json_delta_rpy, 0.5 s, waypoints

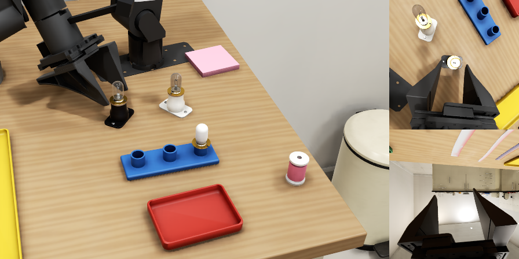R 281 -300 129, 84 2 -55, -14 98 -17, 75. L 195 188 49, 45 26 -85, 57 -82 5, 48. Camera 907 -44 572, -69 37 -63, 45 89 3

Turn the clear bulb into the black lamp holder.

{"right": {"position": {"x": 0.0, "y": -0.1, "z": -0.1}}, "left": {"position": {"x": -13.6, "y": -8.4, "z": 43.6}, "rotation": {"roll": -0.4, "pitch": 0.1, "yaw": -0.1}}}
